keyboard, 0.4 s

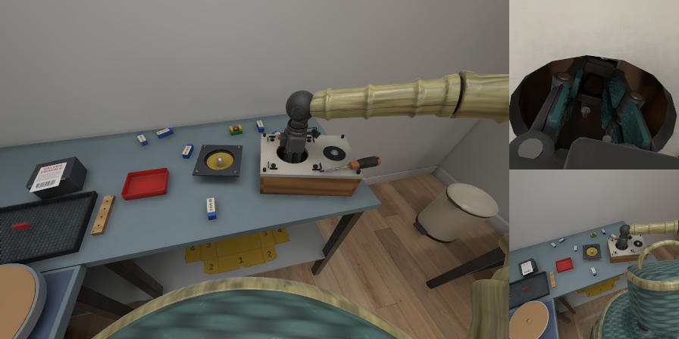R 133 519 530, 0 100 0, 4 0 100, 31. Base. Head 3 46. Camera 568, 0 72 70, 100 0 0

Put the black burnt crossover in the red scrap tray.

> a1 r60 x31
